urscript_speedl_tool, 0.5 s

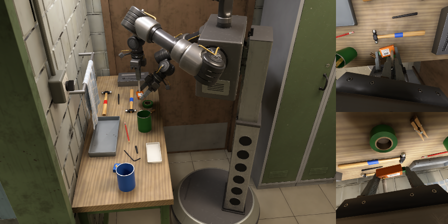R -161 886 1485, -71 68 -18, 25 0 -97, 69. L -169 791 1506, 0 100 0, 23 0 97, 6. Base. Camera 971, 0 56 83, 100 1 0

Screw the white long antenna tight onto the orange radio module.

speedl(in_tool([0.000, 0.000, 0.000, 0.00, 0.00, 0.00]), a=5) # right
rq_move(118) # right
speedl(in_tool([0.000, 0.000, 0.001, -0.01, -0.01, 1.96]), a=5) # left
rq_move(255) # left
set_base([0.000, 0.000, 0.000])
